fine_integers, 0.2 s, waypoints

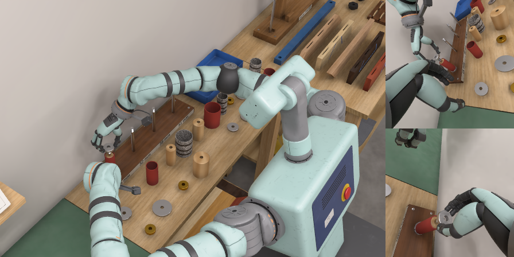R 617 124 143, 1 0 -100, 49 87 1, 27, tips 13 20 104, 17 60 105, 3 60 105. L 488 252 162, 0 0 -100, -64 77 1, 41, tips 12 -12 104, 18 -66 105, 3 -67 105. Base. Camera -168 884 1350, 38 -58 -72, -82 -57 3
61743,12388,14269,7930,30313,88,2712,1261,2038,10396,1736,6015,10519,336,6005,10494,48792,25234,16221,10760,-29506,-87,4145,1225,-1226,10449,1792,-6609,10536,323,-6654,10506,0,0,0

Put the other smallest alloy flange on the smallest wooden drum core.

61695,12454,12599,7890,30425,22,1218,1295,2848,10214,1701,5427,10414,356,5687,10405,48865,25279,16184,10653,-29547,-84,4190,1236,-1267,10450,1785,-6607,10534,331,-6604,10501,14,64,-2
